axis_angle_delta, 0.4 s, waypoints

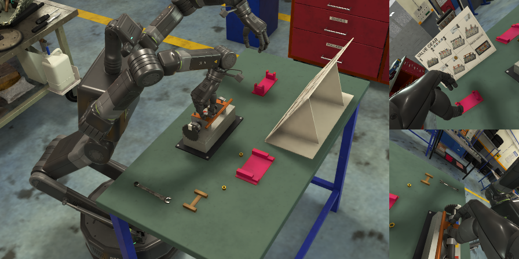R 447 -82 991, 0 -1 -100, -60 -80 1, 1, tips 18 36 123, 16 59 125, 7 45 63, -10 43 56, -22 42 51. L 568 284 1062, 0 0 -100, -93 37 0, 46, tips 14 -16 125, 24 -76 125, 6 -77 125, -10 -40 66, -21 -39 59. Camera 797 -1372 2119, -22 71 -67, 97 23 -7

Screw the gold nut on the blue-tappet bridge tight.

right position: 0.1 -0.1 0.2; rotation: -0.06 -0.24 0.97 0.5; gripper: 0.5; thumb: -0.1 -0.3 0.0; index: 0.0 0.3 0.0; middle: 0.0 0.0 0.0; ring: 0.0 0.0 -0.1; little: 0.0 0.0 0.0
left position: 0.0 0.0 0.0; gripper: 4.6; thumb: 0.0 0.0 -0.1; index: 0.0 0.0 0.0; middle: 0.0 0.0 0.0; ring: 0.0 0.0 -0.1; little: 0.0 0.0 0.0
